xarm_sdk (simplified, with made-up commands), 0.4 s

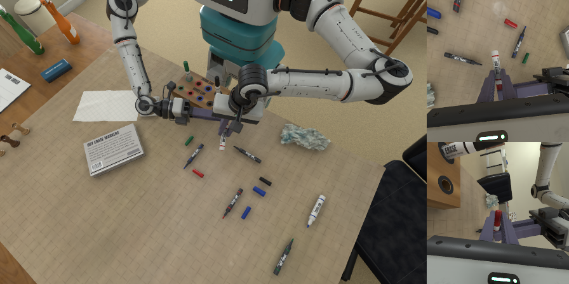R 390 196 968, -51 85 -16, 19 29 94, 16. L 430 223 959, 11 -23 -97, 51 -82 26, 16. Camera 698 436 1598, -31 -31 -90, -61 79 -7
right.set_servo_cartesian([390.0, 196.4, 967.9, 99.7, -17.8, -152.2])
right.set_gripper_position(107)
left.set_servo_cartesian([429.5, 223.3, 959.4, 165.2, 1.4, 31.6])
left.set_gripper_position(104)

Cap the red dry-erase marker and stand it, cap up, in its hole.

right.set_servo_cartesian([391.8, 196.0, 967.8, 100.3, -17.7, -153.7])
right.set_gripper_position(0)
left.set_servo_cartesian([429.7, 221.2, 959.1, 165.0, 2.6, 30.9])
left.set_gripper_position(1)
